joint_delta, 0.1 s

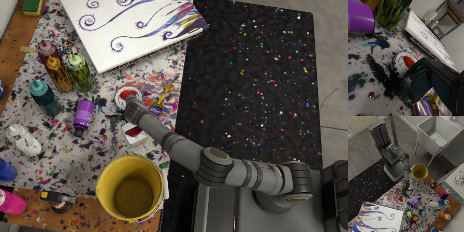R joints -10 67 -49 67 21 38 53, 598 -246 5, 3 3 -100, 28 -96 -2, 3, tips 14 27 91, 15 48 92, 5 37 53. Torso joints 494. Camera 433 257 1116, 0 -41 -91, -99 -13 6

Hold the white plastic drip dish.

R517446528538521473463497t501506497i501494497m500500501
